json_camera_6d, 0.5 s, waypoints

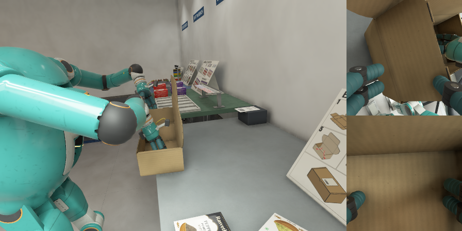R -31 158 780, 47 85 25, 6 25 -97, 93, tips 0 -56 146, 12 54 146, -12 54 147. L -105 -23 928, 37 87 -32, -31 -20 -93, 57, tips 0 43 144, 12 -32 147, -12 -32 147. Base. Camera 1197, -9 -95 -29
{"right": {"position": [-0.031, 0.158, 0.780], "rotation": [0.881, -0.470, -0.062, 0.063, 0.245, -0.967], "gripper": 0.093, "thumb": [0.000, -0.056, 0.146], "index": [0.012, 0.054, 0.146], "middle": [-0.012, 0.054, 0.147]}, "left": {"position": [-0.105, -0.023, 0.928], "rotation": [0.874, -0.443, -0.200, -0.315, -0.202, -0.927], "gripper": 0.057, "thumb": [0.000, 0.043, 0.144], "index": [0.012, -0.032, 0.147], "middle": [-0.012, -0.032, 0.147]}, "base": [0.000, 0.000, 0.000]}

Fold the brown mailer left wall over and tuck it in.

{"right": {"position": [-0.030, 0.169, 0.783], "rotation": [0.883, -0.466, -0.058, 0.064, 0.242, -0.968], "gripper": 0.097, "thumb": [0.000, -0.061, 0.145], "index": [0.012, 0.054, 0.147], "middle": [-0.012, 0.053, 0.147]}, "left": {"position": [-0.088, -0.003, 0.919], "rotation": [0.908, -0.417, -0.043, -0.147, -0.219, -0.965], "gripper": 0.048, "thumb": [0.000, 0.033, 0.146], "index": [0.012, -0.032, 0.147], "middle": [-0.012, -0.032, 0.147]}, "base": [0.000, 0.000, 0.000]}
